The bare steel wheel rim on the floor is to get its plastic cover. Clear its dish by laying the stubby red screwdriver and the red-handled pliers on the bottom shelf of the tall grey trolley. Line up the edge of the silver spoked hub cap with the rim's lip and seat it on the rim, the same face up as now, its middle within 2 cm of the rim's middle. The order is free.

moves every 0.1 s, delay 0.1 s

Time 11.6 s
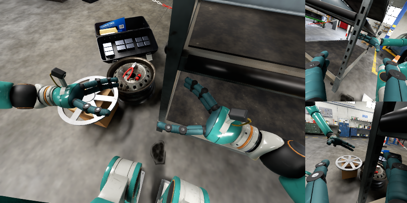C560 R516566285417507555554486583126t500425646i512574647m488574647e571532185 L467571297599507508510468406126t500575645i512426647m488426647e379506261 E518560

hold
E510493
E534476
E560457
E573448
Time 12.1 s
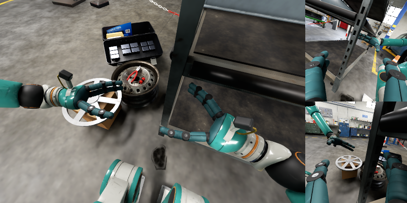C558 R519567284419507559557485581126t500425646i512574647m488574647e569532182 L470572298600507503506468405126t500575645i512426647m488426647e380507266 E522557

E564455
hold
hold
hold
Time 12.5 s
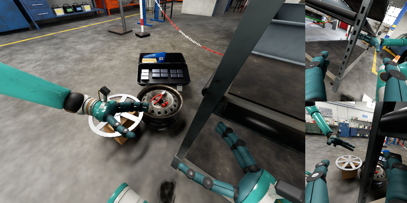C547 R535573276438507579577485562126t500425646i512574647m488574647e555539163 L492578302597507476480468407126t500575645i512426647m488426647e397513296 E536546

hold
hold
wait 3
L503500504501498500500
L508501511503496501500
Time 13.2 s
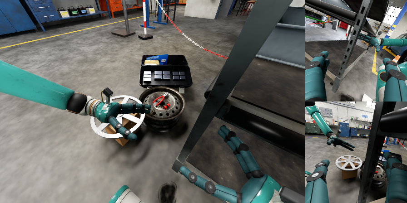C545 R532566276439507579578485561126t500425646i512574647m488574647e550532164 L489572303597507475479468408126t500575645i512426647m488426647e394506298 E537546

L513501519505493502500
L518500527506490503500
L521500534507487504500
L522499540508485505500e504503502
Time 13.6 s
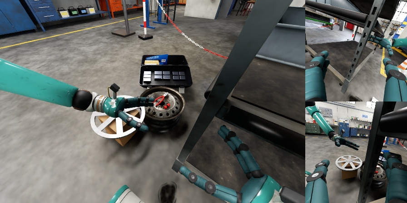C545 R532566276439507579578485561126t500425646i512574647m488574647e550532164 L495572313599512488491475404126t500575645i512426647m488426647e395507298 E537546

L521498545508483507500e505503502
L520498549508482509500e505504500
L517496550507482510500e506506499
L513495548505482510500e505506499
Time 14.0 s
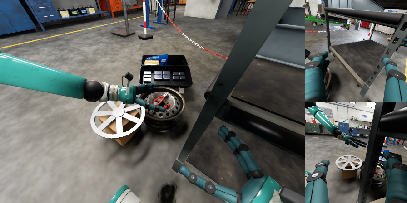C545 R532566276439507579578485561126t500425646i512574647m488574647e550532164 L504571334596523515518487402126t500575645i512426647m488426647e397509298 E537546

L509495545503482511500e506506499
L505495540501484512500
L502494535500486513500
L499495529498488512500
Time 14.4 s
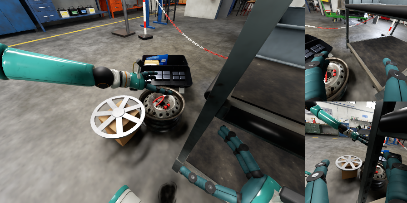C545 R532566276439507579578485561126t500425646i512574647m488574647e550532164 L507569353585537538542495410126t500575645i512426647m488426647e400511299 E537546

L498496522497490512500e506507498
L496496516496492511500e506507497
L496496511496494510500e505506498
L496496508496496508500e505504499
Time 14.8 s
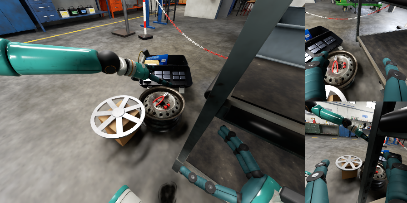C545 R532566276439507579578485561126t500425646i512574647m488574647e550532164 L505567362571553546555499416126t500575645i512426647m488426647e402513298 E537546

L497497504496498506500e504503499
L498498502497499505500
L498499501498499503500
hold
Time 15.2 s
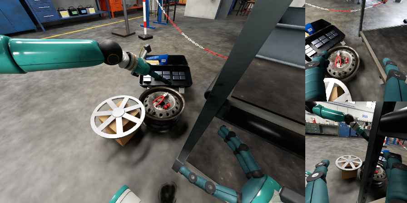C545 R532566276439507579578485561126t500425646i512574647m488574647e550532164 L504567364565561545557500418126t500575645i512426647m488426647e404515299 E537546

hold
hold
R500501500 L500502500e501505496
R500505500 L500505499e503510494
R499509499e496509501 L500509499e503515493
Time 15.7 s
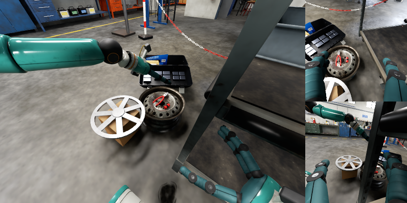C545 R532566276439507579578486561126t500425646i512574647m488574647e550532164 L504567364564562545558500418126t500575645i512426647m488426647e404515298 E537546

R499512499e494512501 L500513500e503518493
R500516499e495516501 L499517500e503522493
R500520500e496519502 L499519500500500501500e503524494
R500524500499500500500e496520503 L500523499e504526494
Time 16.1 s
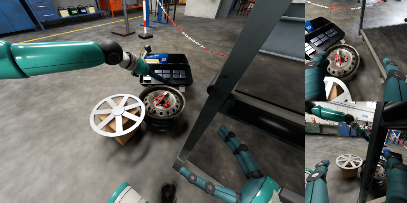C547 R532574272440507580579486560126t500425646i512574647m488574647e548539160 L505574360565562545557499418126t500575645i512426647m488426647e406525293 E537546

R500526500e496520504 L501526500e505526494
R500523500e498520503 L500524501e504524495
R500521501e499519502 L500521501e503523496
R500519501e499519501 L500519500e502522497
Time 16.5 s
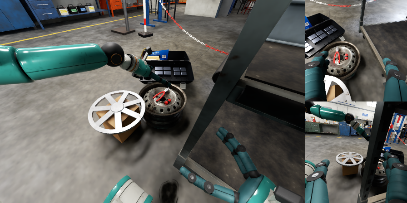C547 R533575275439508579578486561126t500425646i512574647m488574647e549538164 L506576363564562545558500418126t500575645i512426647m488426647e409526292 E537546

R500521500e498519501 L500521499e502522497
R500520500e499519501 L500520500e502522497
R500521500e499519501 L500521501e502522497
R500520500e499519501 L500520500e502522497
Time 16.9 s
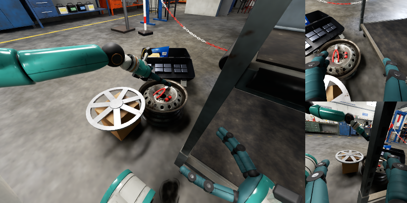C546 R533574277440508580579486560126t500425646i512574647m488574647e547536166 L506574365565562544557500418126t500575645i512426647m488426647e410525294 E537546

R500521500e499519501 L500521500e502522497
R500521500e500519501 L500521500e502522498
R500520500e500520501 L500520500e502522498
R500519500500500501500e499520500 L501519500e501522498
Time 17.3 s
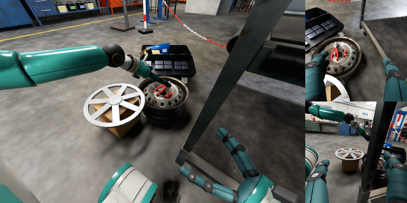C547 R533576274440508580578486560126t500425646i512574647m488574647e547537165 L506576362564562545557500418126t500575645i512426647m488426647e411528290 E537546

R500521500e499520501 L501521500e502523498
R500521500e500520500 L500521501e502523498
R501522500e500520500 L500521500e501523498
R501521500e500520500 L500520500e501523498
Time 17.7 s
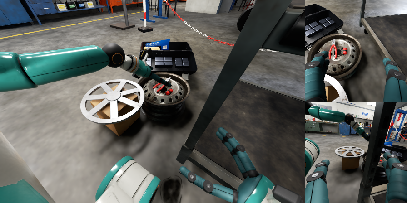C546 R529577276440507580578487561126t500425646i512574647m488574647e543539167 L502578364564562545557500418126t500575645i512426647m488426647e407530290 E537546

R500520500e500520500 L500521500e502523498
R500519500e500520500 L500520500e501523498
R501520500e500520500 L500520500e501523498
R500520500e500520500 L500520500e501523498
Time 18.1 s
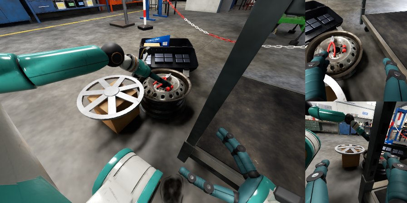C546 R530573271440507580579487560126t500425646i512574647m488574647e543535161 L503574359564562544557500418126t500575645i512426647m488426647e409527285 E537546

R500520501e500520500 L500519500e501523498
R500520501e500520500 L500519501e502523498
R500520500e500520500 L501519501e502523498
R500519500e500519499 L501518501e502523498
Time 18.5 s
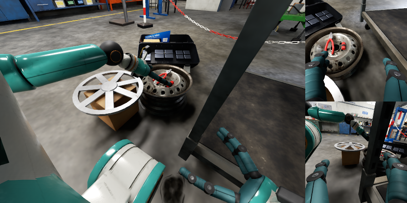C546 R531571273440507580579487560126t500425646i512574647m488574647e544532164 L504571361564562544557500418126t500575645i512426647m488426647e410526287 E537546

R500519500500500499500e500519500 L500519500e502523497
R501519500e500519500 L500519500e502522496
R501518500e500518500 L500517500e502521497
R500515500501500500500e500517500 L500514501e502520497
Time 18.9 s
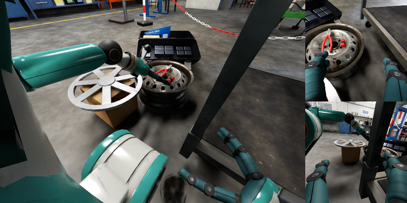C546 R534576276439508579578486561126t500425646i512574647m488574647e548538167 L506577364564562545557500418126t500575645i512426647m488426647e413533287 E537546

R500511500e500514499 L500511500501500499500e502517496
R500507501e500509500 L500508500e502511496
R500504500 Le503505497
hold
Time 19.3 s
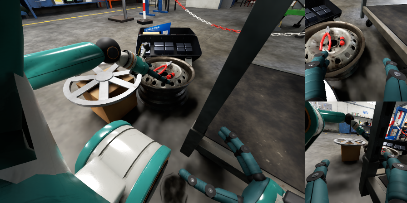C546 R533566277439507579578485561126t500425646i512574647m488574647e547529167 L505567364565561545558500418126t500575645i512426647m488426647e413525286 E537546

hold
hold
hold
L502502511499499502500t500493500i500507500m500507500
L504504524497498503500t500488500i500512500m500512500
